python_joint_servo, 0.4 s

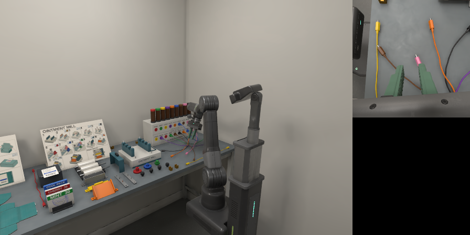R joints 25 25 73 22 97 -123, 459 -161 139, -5 45 -89, 99 13 1, 24. Torso joints 319. Base. Camera -720 867 732, 77 -58 -27, -60 -80 -1
arm.servo_j([0.440, 0.432, 1.270, 0.392, 1.690, -2.150])
arm.gripper.move(0.024)
torso.move(0.319)
base.move(0.000, 0.000, 0.000)

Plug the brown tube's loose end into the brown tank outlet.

arm.servo_j([0.394, 0.404, 1.406, 0.314, 1.678, -2.420])
